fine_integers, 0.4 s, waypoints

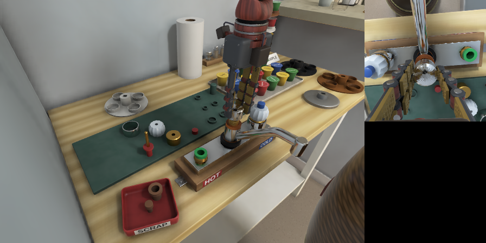R 445 82 169, 0 0 -100, 6 100 0, 39. Camera 174 451 471, 63 -46 -62, -60 -80 -2
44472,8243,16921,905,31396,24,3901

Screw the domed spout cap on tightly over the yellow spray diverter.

44279,8152,16735,918,31380,30,3377
